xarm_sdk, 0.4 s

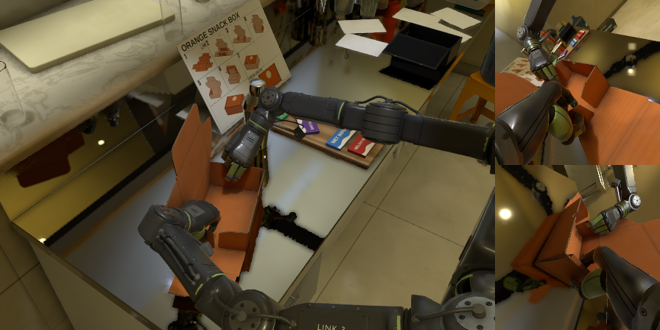R 676 -97 52, 39 17 -90, -25 97 7, 8, tips 15 39 122, 23 61 125, 8 63 125, -10 43 56, -21 41 51. L 608 100 41, 11 -18 -98, 3 98 -18, 0, tips 18 -33 108, 19 -49 107, 6 -46 59, -10 -43 56, -22 -42 51. Base. Camera 115 620 911, 43 -60 -67, -82 -58 -1
right.set_servo_cartesian([675.6, -97.1, 52.2, 175.5, 25.1, -167.4])
right.set_gripper_position(72)
right.move_thumb(15.5, 38.7, 121.7)
right.move_index(23.0, 60.9, 124.6)
right.move_middle(7.5, 62.9, 125.0)
right.move_ring(-9.9, 42.7, 56.5)
right.move_little(-21.5, 41.4, 51.4)
left.set_servo_cartesian([608.0, 99.9, 40.7, -169.5, 6.4, 179.6])
left.set_gripper_position(0)
left.move_thumb(17.8, -33.3, 108.0)
left.move_index(19.5, -49.4, 107.4)
left.move_middle(6.2, -45.6, 59.0)
left.move_ring(-9.9, -43.3, 55.7)
left.move_little(-21.8, -41.6, 51.2)
base.move(0.0, 0.0, 0.0)

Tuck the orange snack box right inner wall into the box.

right.set_servo_cartesian([673.2, -95.7, 50.3, 175.7, 24.6, -167.9])
right.set_gripper_position(4)
right.move_thumb(20.2, 63.5, 109.5)
right.move_index(21.4, 47.7, 119.5)
right.move_middle(5.7, 47.3, 117.5)
right.move_ring(-10.0, 42.7, 57.1)
right.move_little(-21.8, 42.1, 50.9)
left.set_servo_cartesian([602.3, 102.1, 17.0, -169.1, 4.8, 179.1])
left.move_thumb(19.5, -55.1, 94.3)
left.move_index(23.2, -34.6, 95.0)
left.move_middle(6.0, -44.9, 62.3)
left.move_ring(-10.1, -43.6, 55.4)
left.move_little(-21.2, -40.8, 52.0)
base.move(-0.1, 0.0, 0.0)
